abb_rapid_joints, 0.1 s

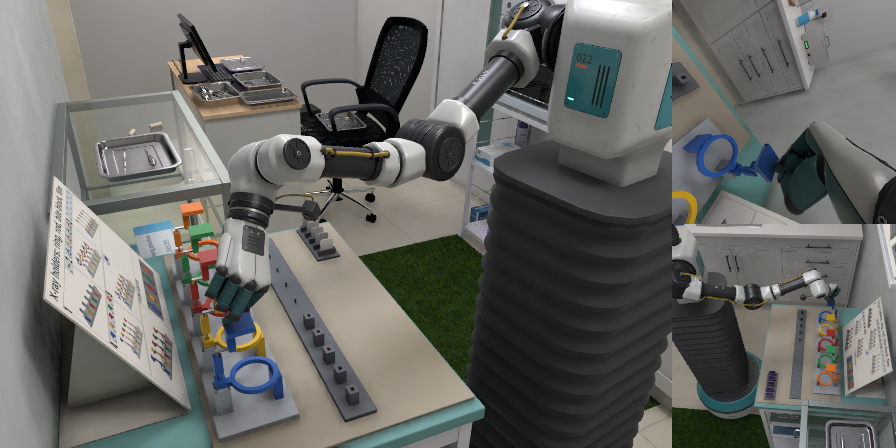R joints 56 -9 51 24 -70 -85, 712 -60 188, 51 -9 -86, 18 98 0, 0, tips 21 44 81, 18 45 124, 6 44 74, -10 41 66, -22 39 60. Torso joints 449. Base. Camera 916 563 686, -46 -75 -48, -85 53 -1
MoveAbsJ [55.9,-9.2,50.6,24.2,-69.9,-85.3], vmax, fine, tool0;
g_MoveTo 0.0;
Set_thumb [21.4,43.8,80.6];
Set_index [17.7,45.0,123.6];
Set_middle [5.9,43.8,74.4];
Set_ring [-10.3,40.6,66.1];
Set_little [-22.0,38.8,59.9];
Set_torso [448.6];
Set_base [0.0,0.0,0.0];

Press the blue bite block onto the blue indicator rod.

MoveAbsJ [55.9,-8.8,47.9,24.8,-68.7,-86.1], vmax, fine, tool0;
Set_thumb [22.1,44.8,81.4];
Set_index [16.8,48.6,125.2];
Set_middle [6.6,43.9,74.1];
Set_ring [-10.1,40.4,66.8];
Set_little [-21.9,38.8,59.8];
